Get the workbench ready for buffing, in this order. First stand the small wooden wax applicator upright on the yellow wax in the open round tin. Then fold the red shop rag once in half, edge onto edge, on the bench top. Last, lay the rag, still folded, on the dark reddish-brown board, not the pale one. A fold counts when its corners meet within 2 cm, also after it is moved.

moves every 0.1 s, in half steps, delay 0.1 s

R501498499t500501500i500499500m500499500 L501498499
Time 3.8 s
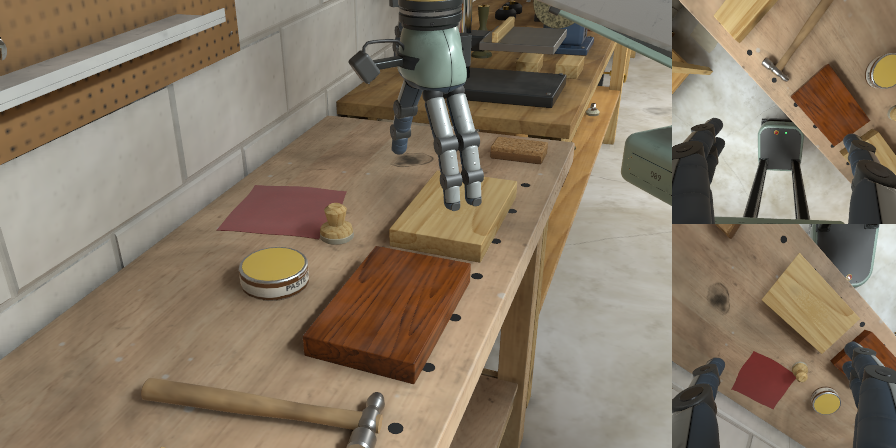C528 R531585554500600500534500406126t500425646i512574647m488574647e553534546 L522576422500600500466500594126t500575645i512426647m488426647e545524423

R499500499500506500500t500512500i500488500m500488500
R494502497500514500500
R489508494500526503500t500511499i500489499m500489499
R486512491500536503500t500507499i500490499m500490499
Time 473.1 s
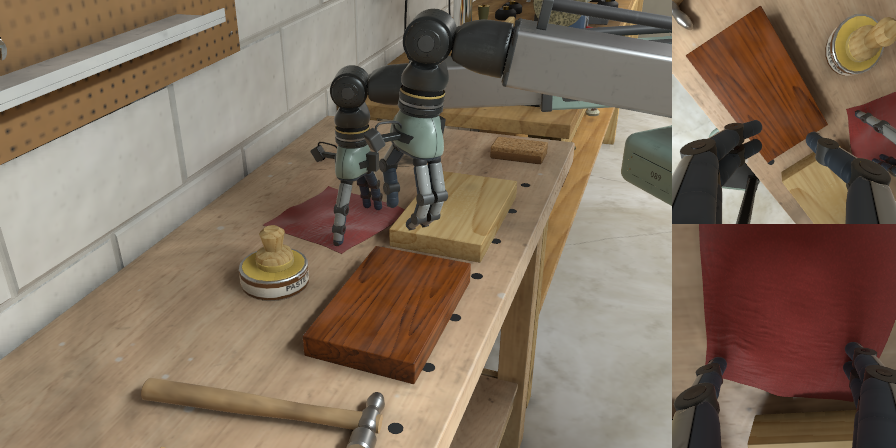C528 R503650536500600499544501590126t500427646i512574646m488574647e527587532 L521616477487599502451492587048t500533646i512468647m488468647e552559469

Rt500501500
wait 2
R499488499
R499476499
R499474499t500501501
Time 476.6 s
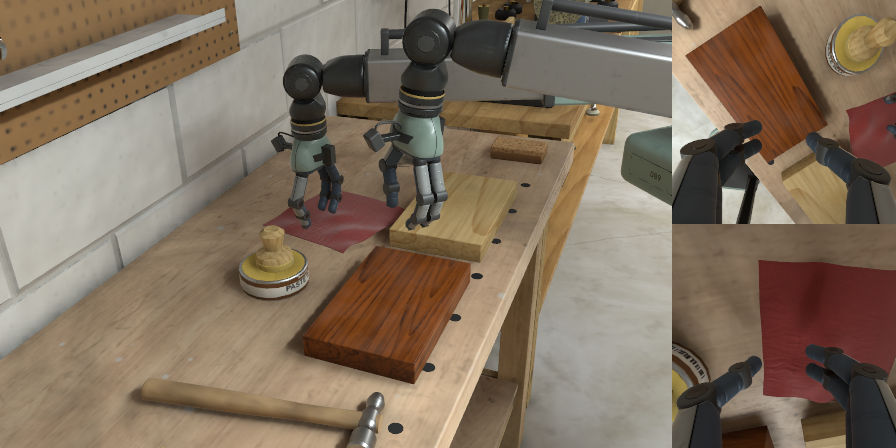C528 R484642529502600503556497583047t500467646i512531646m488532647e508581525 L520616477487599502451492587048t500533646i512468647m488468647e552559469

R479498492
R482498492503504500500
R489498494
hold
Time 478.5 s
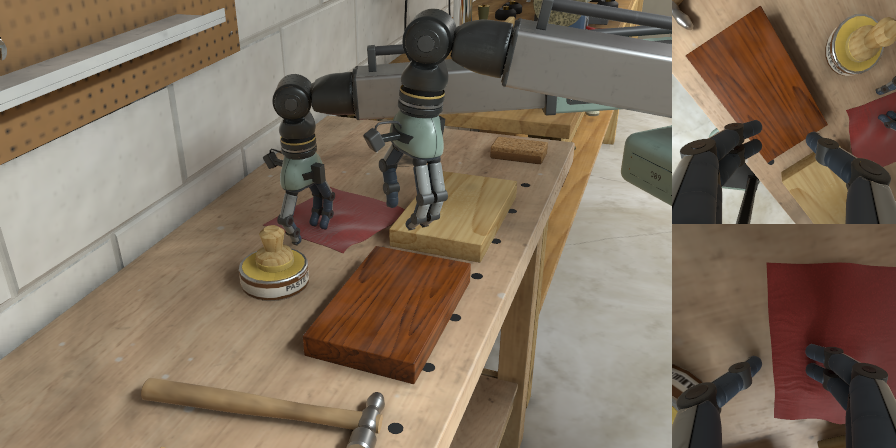C528 R481650528502600504559496581047t500467645i512531646m488532647e505587524 L521616477487599502451492587048t500533646i512468647m488468647e552559469

hold
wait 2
Rt500504500i500495500m500495500
hold
Rt500505500m500495500
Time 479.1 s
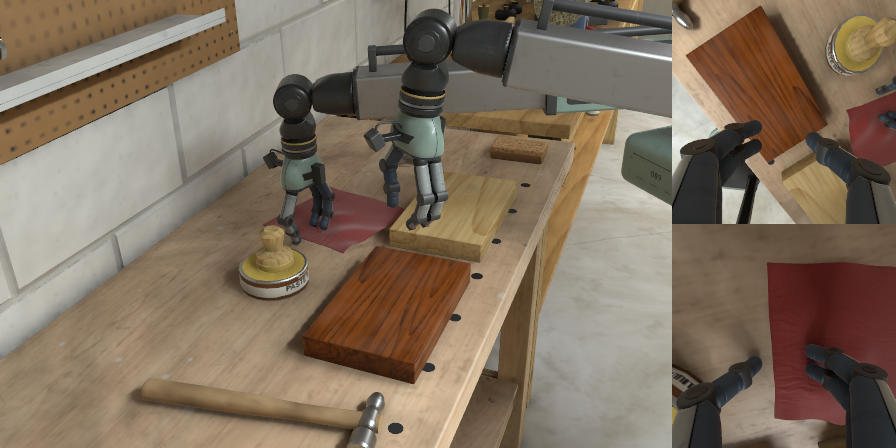C528 R481650528502600503558497581045t500468645i512530646m488530647e505587524 L521616477487599502451492587048t500533646i512468647m488468647e552559469

Ri500496500m500496500
Rt500505500
Rt500501500i500500501m500499500
Rt500505499i500498499m500497499
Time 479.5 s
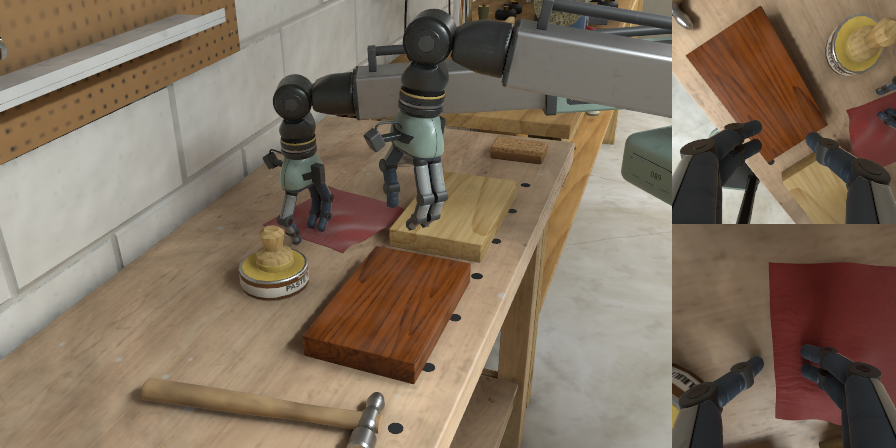C528 R481650528501600503558497581039t500469645i512525646m488525647e505587524 L521616477487599502451492587048t500533646i512468647m488468647e552559468

Rt500509498i500494499m500494499
Rt500514496i500490497m500490497
Rt500513497
Rt500509498i500493498m500492498
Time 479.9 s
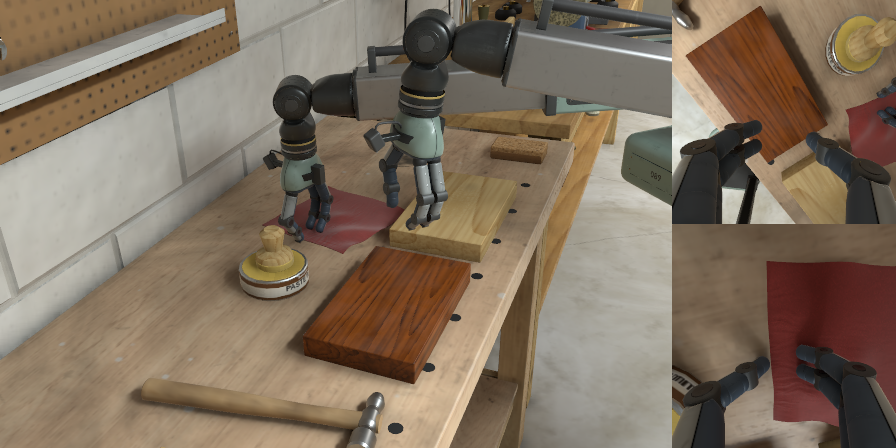C528 R481650528502600504559496581020t500481642i512518644m488518644e505588524 L520616477487599502451492587048t500533646i512468647m488468647e552559469

R501502499t500493503i500508502m500508502
Rt500490504i500511503m500511503
R501502499t500488505i500512504m500513504
Rt500489504i500509503m500510503
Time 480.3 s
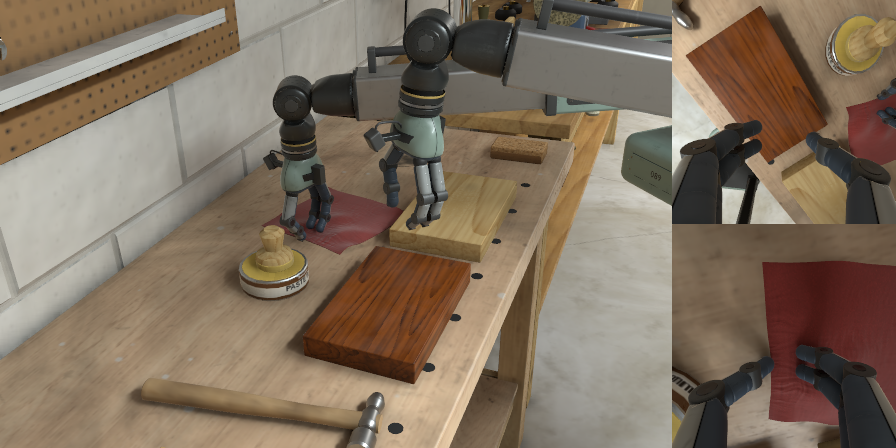C528 R481650528502600504559496581027t500479644i512524646m488524646e505588524 L521615477487599502451492587048t500533646i512468647m488468647e552559469

Rt500489503i500506502m500507502
Rt500489503
hold
Rt500501502i500495500m500496500
R500508497t500504500i500493499m500493499
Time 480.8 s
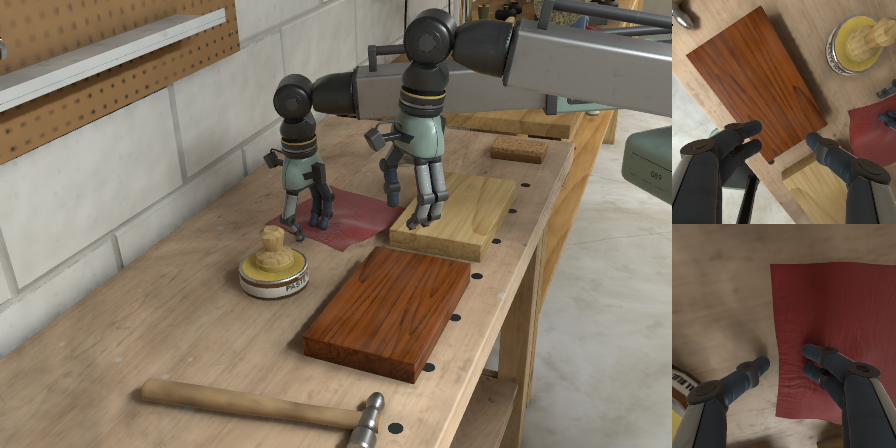C528 R481649529502600504559496581035t500476646i512528648m488528648e505587524 L521616477487599502451492587048t500533646i512468647m488468647e552559469

R500506497t500505500i500492499m500492499
Ri500493499m500493499
Rt500503499i500497499m500498499
Rt500508498i500494498m500495498
